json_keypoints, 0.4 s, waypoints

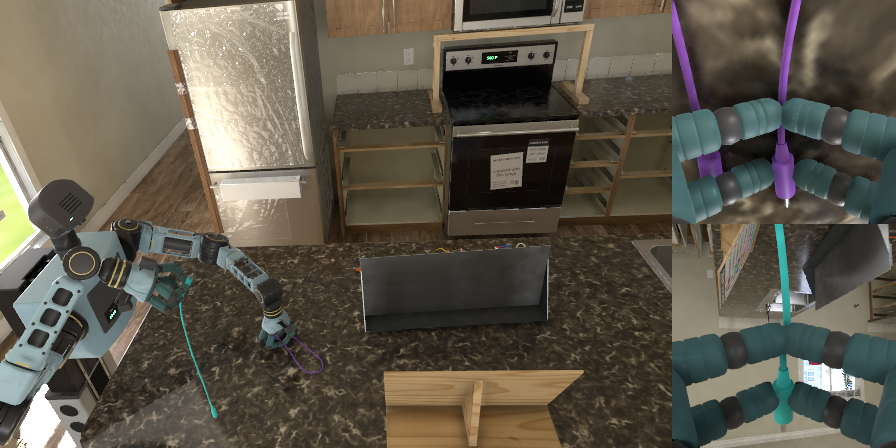R 459 -235 485, 79 21 -58, -26 97 0, 0, tips 19 -5 108, 19 6 108, -19 9 107, -19 -10 107. L 542 76 -9, 3 -3 -100, -74 -67 0, 0, tips 19 5 109, 19 -8 109, -19 -13 107, -19 13 107. Base. Camera 859 -1017 1146, -8 84 -54, 100 3 -8
{"right": {"points": [364.3, -260.6, 554.2, 461.5, -244.8, 484.9, 456.4, -225.5, 484.9], "thumb": [18.6, -4.5, 108.0], "index": [18.6, 5.9, 108.0], "middle": [-18.6, 9.4, 106.8], "ring": [-18.6, -10.4, 106.9]}, "left": {"points": [538.8, 79.4, 111.2, 534.4, 69.5, -8.7, 549.3, 82.9, -8.7], "thumb": [18.6, 5.4, 108.8], "index": [18.6, -8.0, 108.6], "middle": [-18.6, -12.6, 107.2], "ring": [-18.6, 12.6, 107.2]}, "base": [0.0, 0.0, 0.000]}

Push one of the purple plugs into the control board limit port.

{"right": {"points": [366.0, -260.3, 554.0, 463.1, -244.7, 484.6, 457.9, -225.1, 484.6], "thumb": [18.6, 7.7, 96.8], "index": [18.6, -13.4, 88.7], "middle": [-18.6, -8.1, 90.5], "ring": [-18.6, 7.3, 91.3]}, "left": {"points": [539.5, 79.9, 104.9, 534.4, 70.3, -15.1, 549.2, 83.7, -15.1], "thumb": [18.6, -7.8, 96.2], "index": [18.6, 11.1, 90.5], "middle": [-18.6, 6.2, 92.0], "ring": [-18.6, -5.7, 92.0]}}
